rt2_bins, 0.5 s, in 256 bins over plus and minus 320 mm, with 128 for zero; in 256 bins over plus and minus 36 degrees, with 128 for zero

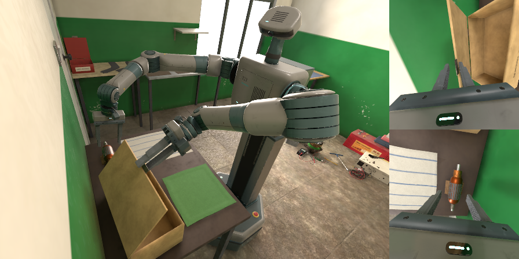R 750 -269 107, 14 -1 -99, 99 -7 14, 80. L 712 103 273, 89 3 -46, -46 -1 -89, 30. Base. Camera 849 526 739, -50 -65 -58, -83 55 10

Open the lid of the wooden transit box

0 128 128 128 128 128 128 96 160 129 141 128 114 127 195 128 128 128
